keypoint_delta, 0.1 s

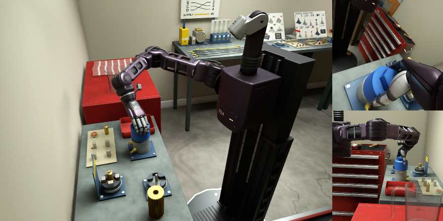R -109 569 789, 0 100 -1, 63 0 -78, 75, tips 14 -3 105, 18 85 105, 4 84 105, -10 79 102, -24 79 90. Base. Camera 703, 0 53 85, 100 0 0

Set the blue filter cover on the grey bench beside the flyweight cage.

R499497499497499472506499526t498544496i499475503m500483499r501495500l500500500 B500500500
